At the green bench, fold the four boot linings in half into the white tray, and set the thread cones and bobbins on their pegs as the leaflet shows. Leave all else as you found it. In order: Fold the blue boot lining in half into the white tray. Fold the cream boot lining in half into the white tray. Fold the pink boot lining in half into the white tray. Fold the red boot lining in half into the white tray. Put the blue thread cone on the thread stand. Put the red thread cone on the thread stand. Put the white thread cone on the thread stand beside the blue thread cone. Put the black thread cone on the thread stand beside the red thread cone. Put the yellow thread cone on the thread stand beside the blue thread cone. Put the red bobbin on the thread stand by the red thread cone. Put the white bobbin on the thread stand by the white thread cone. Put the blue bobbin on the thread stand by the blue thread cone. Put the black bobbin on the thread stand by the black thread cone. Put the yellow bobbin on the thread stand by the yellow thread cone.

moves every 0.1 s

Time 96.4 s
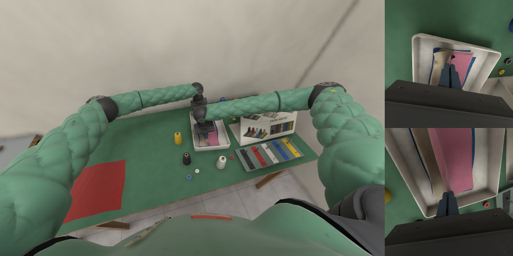C551 R520668369520598502598480510002e629575351 L515668422520598502598480509002e404588347 E492550

R487514497500500496500 L487514497501500496500e494512495
R489513498500500497500 L489513497501500497500
R490512498500500498500 L490511498500500498500
R492509498501500498500 L492509498500500498500
R493507498501500498500 L493507498
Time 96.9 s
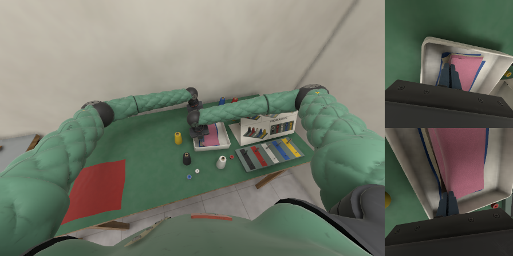C551 R515675368524597502597476510002e620580354 L510675421524597502597476509002e399592344 E492550

R495505498 L495505498501500498500
R496503498500500499500 L496503498
hold
R499499499
hold
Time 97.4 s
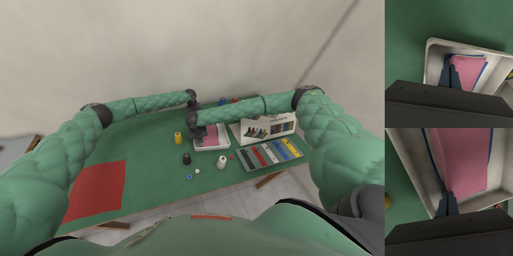C551 R514677368526597503596474510002e618582355 L509677421526597503596474509002e397594343 E492550

hold
hold
R499499499500500500520 L499498499500500500520
hold
hold
hold
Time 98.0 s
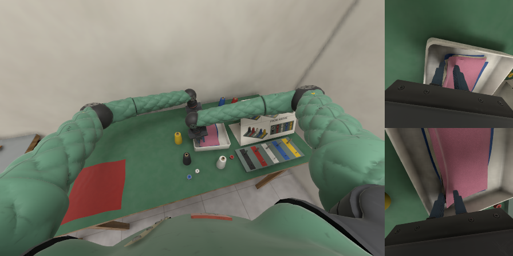C551 R514677368526597502596474510022e618582355 L509677421526597503596474509022e397594343 E492550

hold
R499498499
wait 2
L499498499
R499495499 L498495499
R498491499500500501500 L498491499500500501500
R497487498500500502500 L497487499500500502500
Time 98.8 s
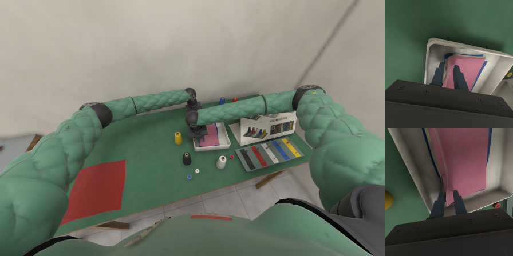C551 R513675368525597502596475510022e618581355 L508675421525597503596475509022e397593343 E492550

R497484498500500502500 L497484498499500502500
R496480498500500503500e503491501 L496480498499500503500
R496476499499500505500 L496476498500500505500
R496471499499500507500 L496470498500500508500
R496468498499500509500 L496467498499500510500e515477512
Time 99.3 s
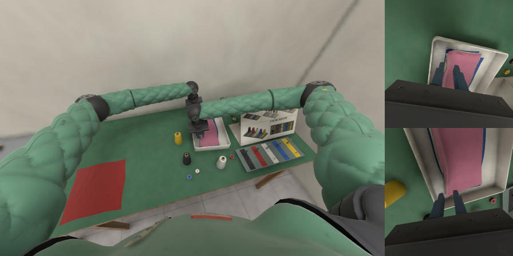C551 R512664368517599502598483510022e623576354 L507665421517599502598483510022e397586345 E492550

R496467498499500510500 L496465499499500510500e516472513
R496468498499500510500 L496467498499500510500e516476511
R496473499499500509500 L496473498499500509500e516482509
R496480499500500506500 L497480499499500506500
R497489499500500503500 L497488500
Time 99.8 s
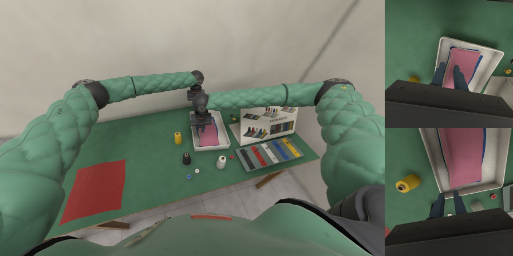C551 R510649368500600500599500510022e631571350 L504649421500600500600500510022e400572350 E492550

R498496499
R499499499
hold
hold
hold
L500498498
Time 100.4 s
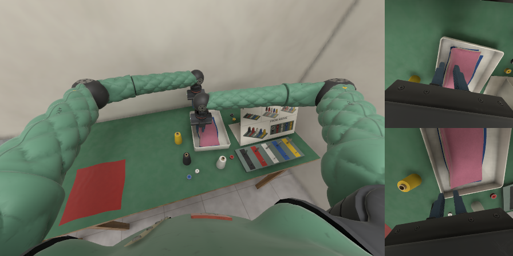C551 R510649367500600500599500510022e632571349 L505649421500600500600500510022e400572350 E492550

R499499498 L500498498
L500499498
hold
hold
hold
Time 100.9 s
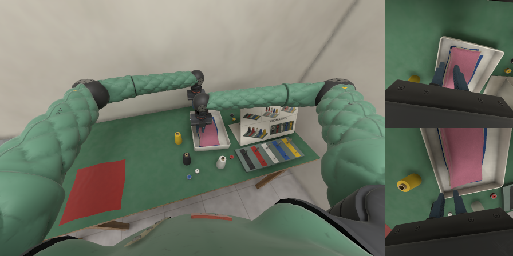C551 R510649367500600500599500510022e632571349 L505649420500600500600500510022e401572350 E492550

R495498494500498500519 L490497495500498501518
R490497490500495500500 L478497490500495501500
R483497484500491500500 L466496483500491500500
R478497480500489500500e482502511 L459496477500489499500
R477496478500489500500e479501512 L455496474500488500500
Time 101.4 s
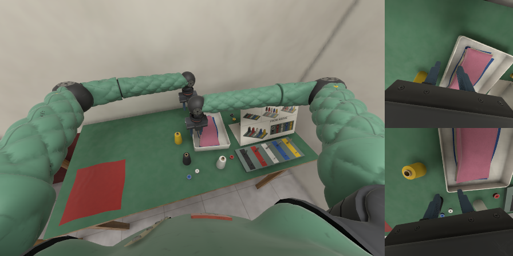C551 R504649361500600500598500522041e627572353 L492648414500600500598500521040e387572345 E492550

R478496479500489500500e479503511 L456497473500489500500
R479497479500488500500e478504511 L458497473500489500500
R478497480500488500500e476503512 L458496473499488500500
R478496481500489500500 L458496472499488500500
R477496481500489500500 L457496472500488500500e464499476
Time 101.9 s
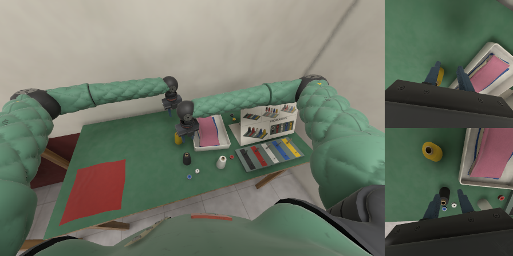C551 R491647350500600500590500544041e616572359 L467647399500600500590500544040e364571333 E492550

R477496481500488500500 L458497471500489500500e464498474
R477496481500488500500 L458496471499489500500e466499473
R477497482500489500500 L459497470499489500500e466499471
R476497483500488500500 L459496470500488500500
R477497483500488500500 L460497470500488500500
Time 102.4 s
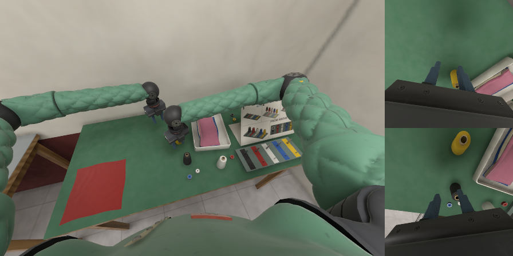C551 R479646341500600500578500563041e603573365 L445646384500600501578499562040e343569316 E492550

R477497484500489500500 L460497469499488500500
R477498484500489500500 L460498469499489501500
R476498484500488500500 L461498469500489501500
R477498484500488500500e470500507 L463498469500489500500e474496464
R476498485500489500500e469499506 L463498469500488500500e475496463
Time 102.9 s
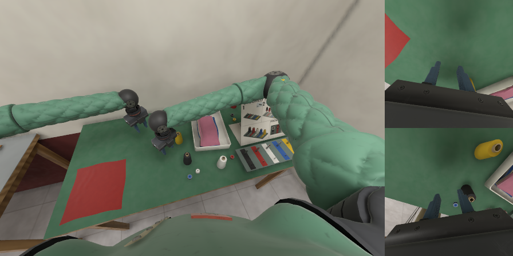C550 R466645333500600500563500578041e587574370 L424645368500600501563499578040e326567295 E492550

R475499486500489501500e469501505 L462498468499488500500e476496460
R475500485500488501500 L462499466499488500500e478497458
R475500485500488500500 L462500466500488500500e478495455
R474499486500488500500 L463500467500488500500
R473500486500488500500 L463500466500488501500
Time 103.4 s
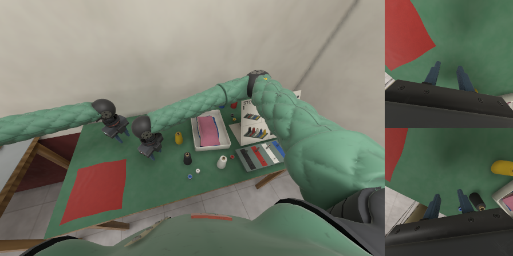C550 R452646327500600500544500590041e570574372 L403646351500600500544499590040e313564270 E492550

R473500486500488500500 L463500466500488501500
R473501486500488500500 L465500466500489500500
R472501486500488501500 L465500465499489500500
R472501487500488501500 L466501466499488500500
R472501487500488500500 L466501466500488500500
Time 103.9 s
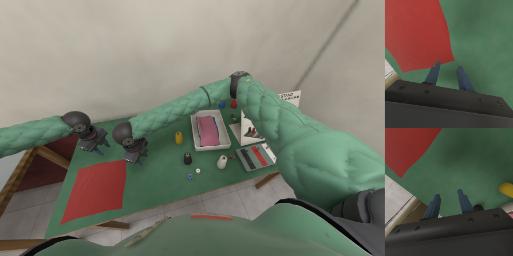C550 R437647320500600500523500597041e552575373 L384647333500600500523500597040e306559242 E492550

R470502487500488500500e462501496 L465502464500488500500
R469502486500488501500e462499495 L466501464500488500500
R468501487500488501500 L465501463500487501500
R467501487500488500500 L465502463500487501500
R466502486500487500500 L466502463500488500500
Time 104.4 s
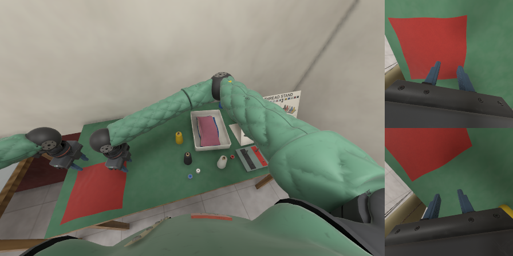C550 R419649314501600500500500600041e533575370 L365649314500600501500499600040e305552214 E492550

R466502486500487501500 L467502463500488500500
R466504487501488501500 L467503463499487500500e506488458
R466508487501488501500 L469507464499487500500e507490462
R469519488500489500500 L473519468500489500500e506493473
R476530491500491500500 L479530475500492501500e502497489
